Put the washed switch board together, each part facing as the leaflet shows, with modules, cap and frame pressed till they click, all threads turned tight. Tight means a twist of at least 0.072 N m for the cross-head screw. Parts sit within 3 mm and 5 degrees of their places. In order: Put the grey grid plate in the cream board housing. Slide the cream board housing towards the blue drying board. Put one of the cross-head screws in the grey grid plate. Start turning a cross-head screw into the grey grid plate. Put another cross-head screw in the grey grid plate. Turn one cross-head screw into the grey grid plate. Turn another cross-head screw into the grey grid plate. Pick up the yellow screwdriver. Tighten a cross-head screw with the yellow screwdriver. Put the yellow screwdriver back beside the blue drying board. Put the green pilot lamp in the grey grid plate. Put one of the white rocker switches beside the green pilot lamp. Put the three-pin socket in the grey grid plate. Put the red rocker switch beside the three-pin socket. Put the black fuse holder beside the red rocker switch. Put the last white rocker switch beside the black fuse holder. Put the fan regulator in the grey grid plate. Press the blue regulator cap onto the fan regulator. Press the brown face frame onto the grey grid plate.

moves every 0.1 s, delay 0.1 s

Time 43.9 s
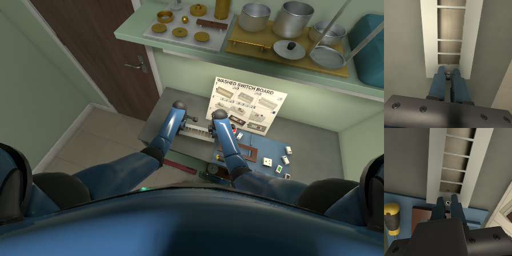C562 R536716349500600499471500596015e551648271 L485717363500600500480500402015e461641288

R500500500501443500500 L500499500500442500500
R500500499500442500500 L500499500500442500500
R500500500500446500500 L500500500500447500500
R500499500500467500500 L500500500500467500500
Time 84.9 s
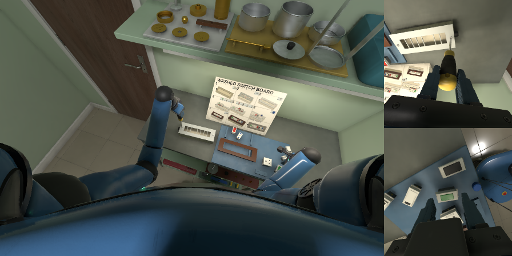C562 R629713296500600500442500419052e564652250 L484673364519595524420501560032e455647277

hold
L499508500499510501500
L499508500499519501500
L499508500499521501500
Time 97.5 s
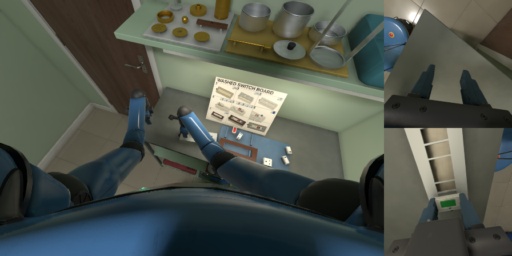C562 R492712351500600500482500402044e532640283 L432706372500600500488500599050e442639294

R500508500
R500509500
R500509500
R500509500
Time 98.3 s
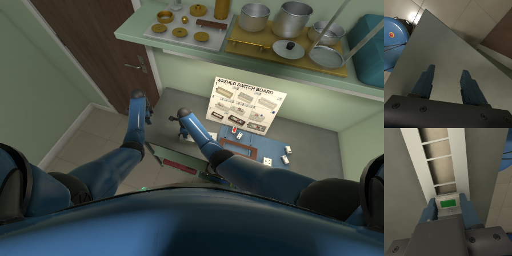C562 R492716352500600500482500402044e531639286 L432706373500600500488500599050e442639295

R500502500
R500501500
hold
hold
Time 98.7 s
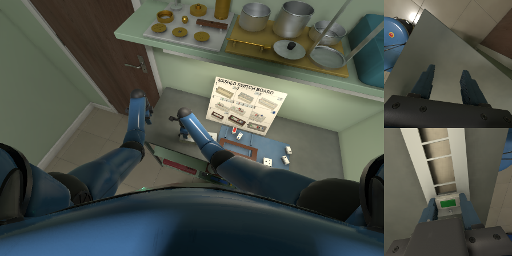C562 R492716351500600500482500402044e531639284 L432706372500600500488500599050e442639293

R500500500
hold
hold
hold
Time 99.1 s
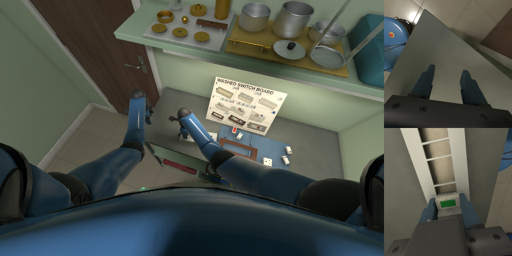C562 R492716352500600500482500402044e531639284 L432706372500600500488500599050e442639294

hold
hold
hold
hold
R500500500500500500511
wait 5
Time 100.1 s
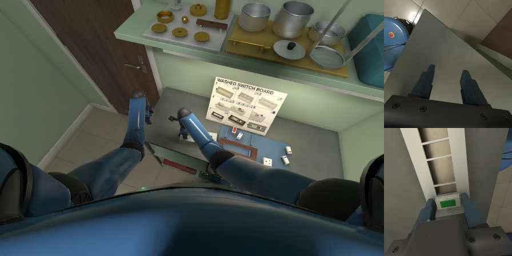C562 R492716352500600500482500402055e531639284 L432706372500600500488500599050e442639294

hold
hold
R500494499
R502488499
R512483496500499500500
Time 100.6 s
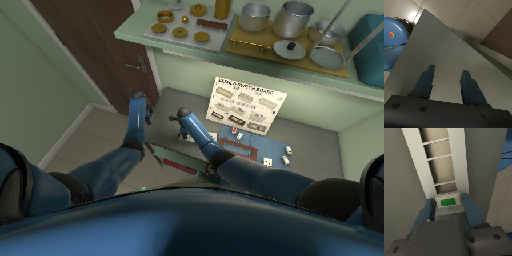C562 R492714351500600500482500402055e532639284 L432706372500600500488500599050e442639293

R525481493500498500500
R540488489500497500500
R552496485500496500500
R558500484499496500500
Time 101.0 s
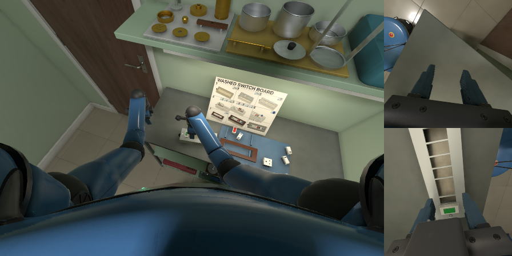C562 R506708348500600501486501401055e539644277 L433706372500600500488500599050e442638293

R558501484499496500500
R558501484500496499500
R558500483500496499500
R557500483500495499500
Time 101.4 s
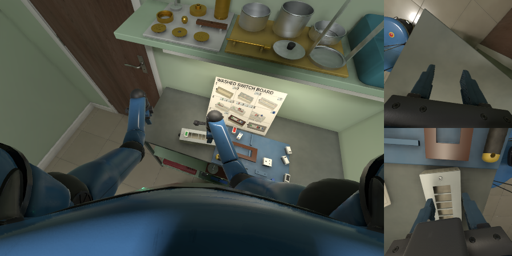C562 R531708341500600501492501400055e549650264 L432706372500600500488500599050e442639294

R558501484500495499500
R559501484500496500500
R558500484500496500500
R558500483499496499500
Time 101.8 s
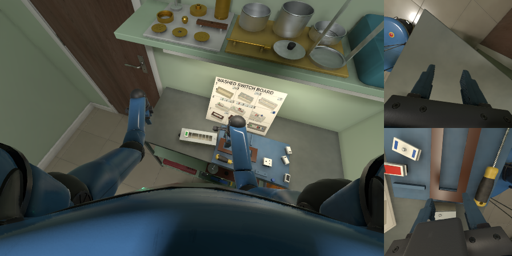C562 R557708334499600501499501400055e555652254 L432706372500600500488500599050e442639294

R558500484499496499500
R558500484500496499500
R558500484500496499500
R559501484500496499500
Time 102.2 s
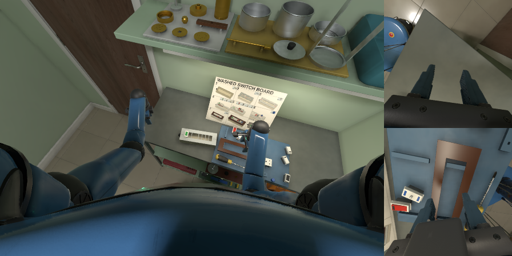C562 R585708326499600501506501400055e558652251 L432706372500600500488500599050e442639294

R559500484500496499500
R559500484499495498500
R558500483499495499500
R559500484500496499500
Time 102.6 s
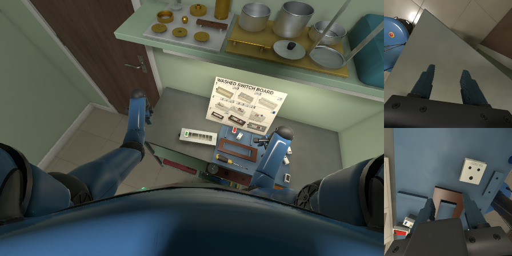C562 R611708319499600500513500401055e563651254 L432706372500600500488500599050e442639294

R558500484500496499500
R554500485499496499500
R549501487499497499500
R539505489500497499500
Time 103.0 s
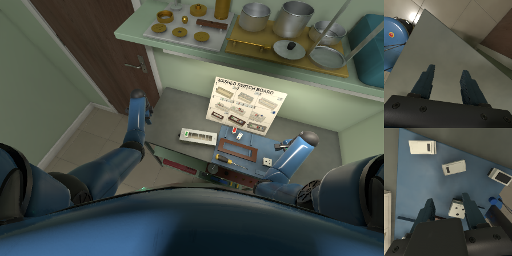C562 R632709313499600500518500402055e571650259 L432706372500600500488500599050e442639294

R528509492
R515510496
R506508499
R501505499
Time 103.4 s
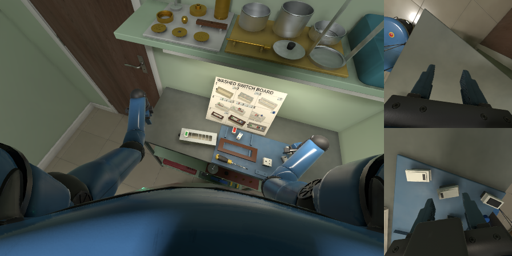C562 R642713310500600500520500402055e579647262 L432706372500600500488500599050e442639294

hold
hold
hold
R500504500500499500500
R500507500
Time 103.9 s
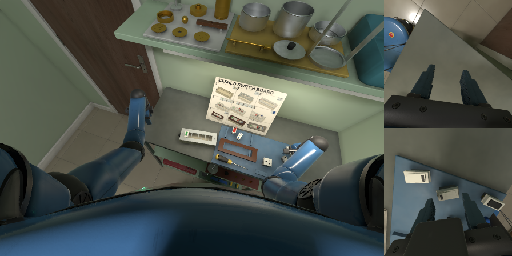C562 R642713310500600500520500402055e579647262 L432706372500600500488500599050e442639294

R500511500
R500513500
R500511500500499500500
R500506500
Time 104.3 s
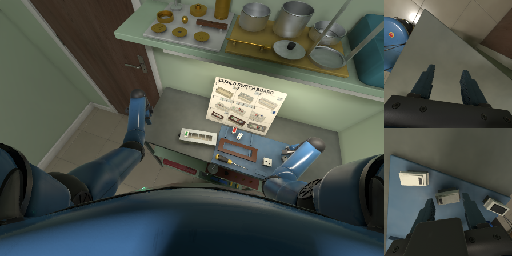C562 R642718310500600500521500402055e579647262 L432706372500600500488500599050e442639294

R500502500
hold
hold
R500500500500500500475
hold
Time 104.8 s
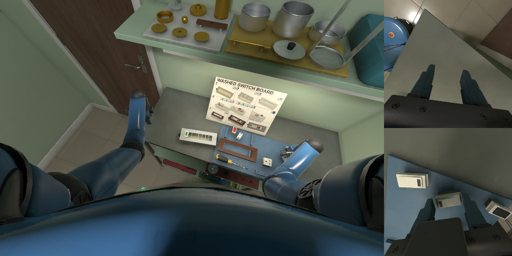C562 R642720310500600500521500402055e580647262 L432706372500600500488500599050e442639294

hold
hold
hold
hold
hold
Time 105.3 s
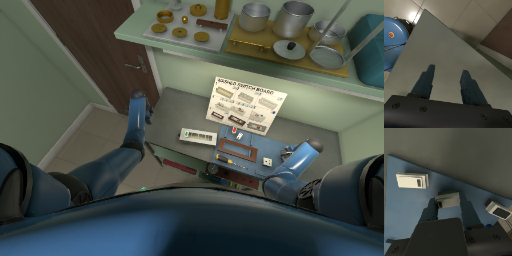C562 R642720310500600500521500402044e580647262 L432706372500600500488500599050e442639294

hold
R500493499
R499484500
R495472501500498500500
R487465503500493500500
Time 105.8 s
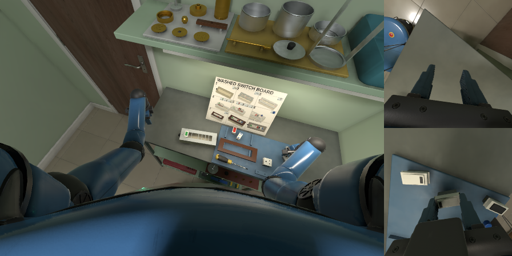C562 R642715310500600500522500402044e579647262 L432706372500600500488500599050e442639293

R467473509500482500500
R449486514499472500500
R440495516499468501500
R439499517500467501500
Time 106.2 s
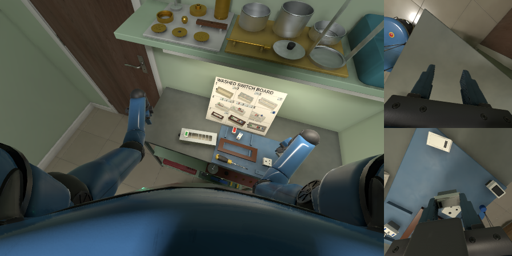C562 R625705315501600500551499414044e571650258 L432706372500600500488500599050e442639294

R439501517500466501500
R439501517500466501500
R439501517500466501500
R439501517500466501500
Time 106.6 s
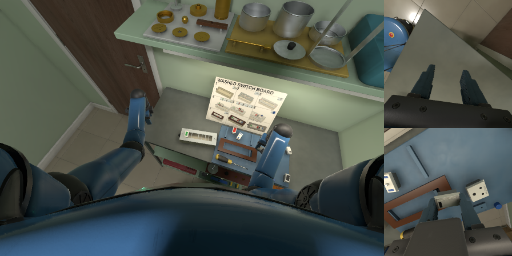C562 R599705322501600500587499450044e561652253 L432706372500600500488500599050e442639294

R439500517500466501500
R438500517500466501500
R438501517500466501500
R439501517500466501500
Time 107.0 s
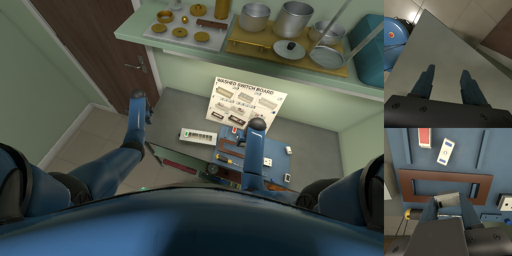C562 R572705330501600499600499499044e557652251 L432706372500600500488500599050e442639294

R439500517501467501500
R438500517500467501500
R439500518500466501500
R439500517500466501500
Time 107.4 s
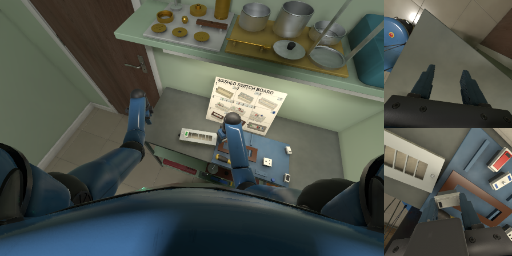C562 R545705337501600500588499548044e554651257 L432706372500600500488500599050e442639294

R439500517500466501500
R439500517500466501500
R442500516500468501500
R447500514500471501500
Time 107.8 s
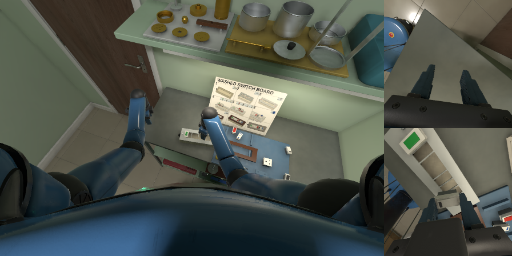C562 R519705345500600500553500585044e547648268 L432706372500600500488500599050e442639293

R455500512500476500500
R465501509500481500500
R478502506501487501500
R488503503501493501500
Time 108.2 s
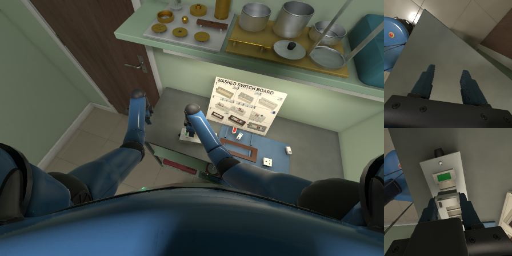C562 R501706350501600500521500598044e538643278 L432706372500600500488500599050e442639293

R495502501
hold
hold
R500500500
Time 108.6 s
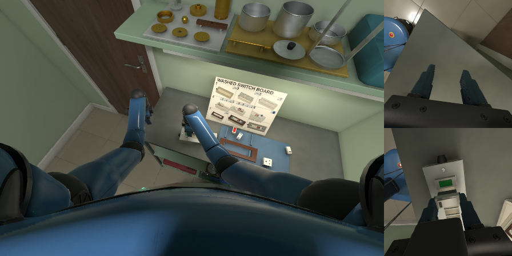C562 R499707350500600500518500598044e536643280 L432706372500600500488500599050e442639294

R500501500
R500505500
R500509500
R500510500
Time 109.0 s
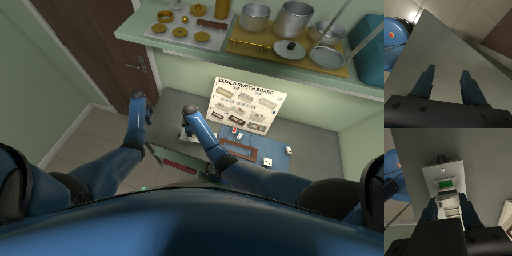C562 R499708350500600500518500598044e536643280 L432706372500600500488500599050e442639294

R500508500
R500506500
R500503500
R500501500
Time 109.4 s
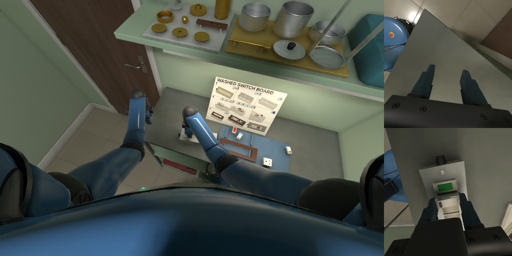C562 R499712350500600500518500598044e536642280 L432706372500600500488500599050e442639294

R499501500
hold
R499502499
R500502499
R501503499
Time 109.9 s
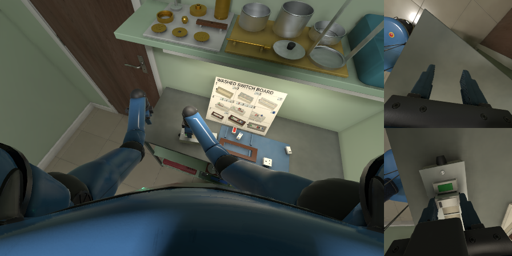C562 R499712351500600500518500598044e536642281 L432706373500600500488500599050e442639294

hold
R501503499499500500500
hold
hold
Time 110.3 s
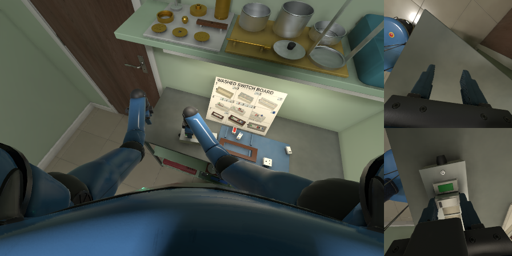C562 R499713350500600500518500598044e536642281 L432706373500600500488500599050e442639294

R500504500
R500507500
R500509500
R500510500
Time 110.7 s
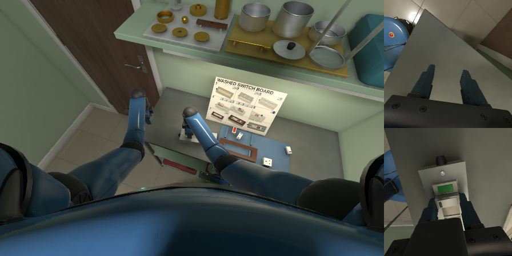C562 R499714351500600500518500598044e536642281 L432706373500600500488500599050e442639294

R500509500
R500511500
R500511500
R500508500
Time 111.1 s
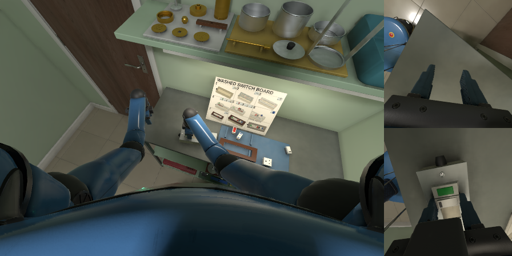C562 R499717351500600500518500598044e535642282 L432706373500600500488500599050e442639294

R500505500
R500501500
hold
R500500500
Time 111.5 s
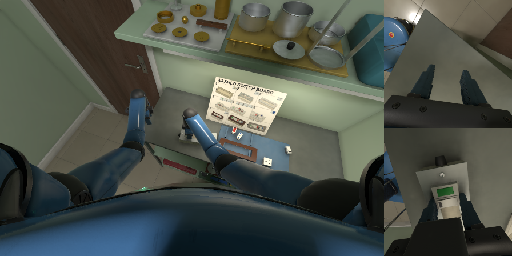C562 R499716351500600500518500598044e535642282 L432706373500600500488500599050e442639294

hold
hold
R500501500500500500511
hold
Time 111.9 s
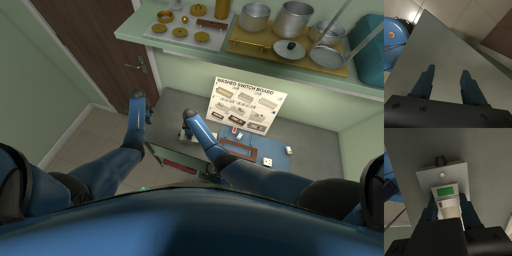C562 R499716350500600500518500598044e535642281 L432706373500600500488500599050e442639294

hold
R500500500
hold
hold
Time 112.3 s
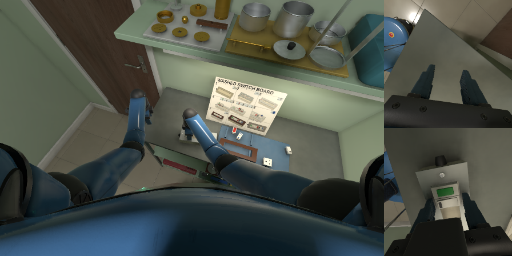C562 R499717350500600500518500598055e535642281 L432706372500600500488500599050e442639293

hold
hold
R500493500
R502486499500501500500
R514482494500506500500
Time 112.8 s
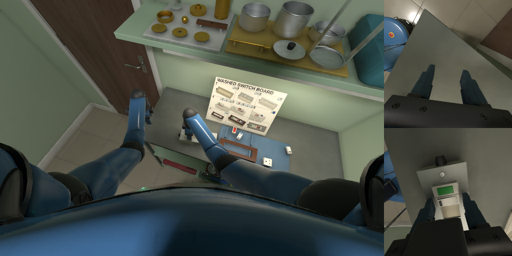C562 R499714350500600500518500598055e536642281 L432706372500600500488500599050e442639294

R529482489500511500500
R543489484500517500500
R554497479500523500500
R559500477500525500500
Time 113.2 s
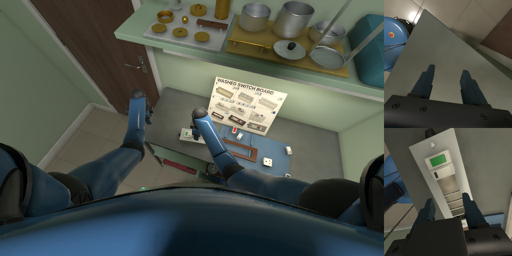C562 R517708344499600500542500591055e546648269 L432706372500600500488500599050e442638294

R560500477499525499500
R559501477499525499500
R559501478500524500500
R559500478500524499500
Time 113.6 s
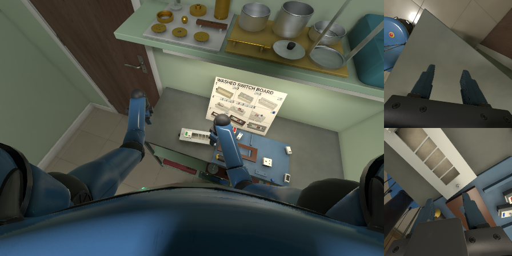C562 R539708335499600500569501572055e552651258 L432706372500600500488500599050e442639294

R559500477500525499500
R559501477500525499500
R560501477499525499500
R559500477499525499500
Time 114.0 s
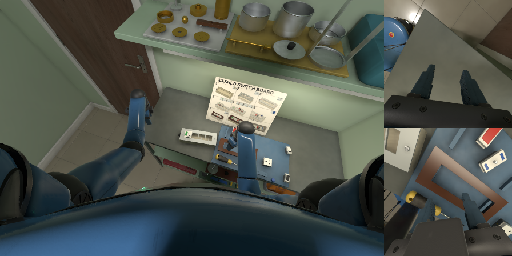C562 R566708325499600500591501541055e556652247 L432706373500600500488500599050e442639294

R559500478500525499500
R559501477500524499500
R559500477499524499500
R557500479499524499500
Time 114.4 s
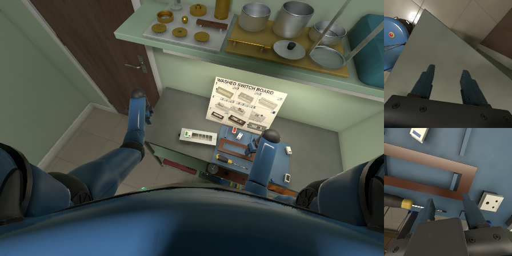C562 R591708315499600500600501505055e555652244 L432706372500600500488500599050e442639294

R552501481500522499500
R542505484500517499500
R531510488499512499500
R518511493499507499500
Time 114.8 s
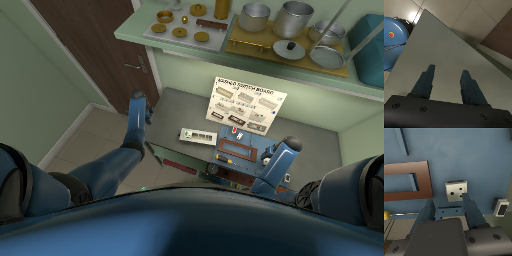C562 R611710308499600500597501476055e558652247 L432706372500600500488500599050e442639294

R507510498500503499500
R501506499
hold
hold
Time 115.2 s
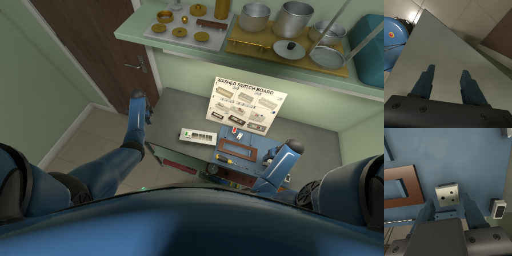C562 R615713306500600500596500472055e560652248 L432706372500600500488500599050e442639293

hold
R500503500
R500507501
R500511501
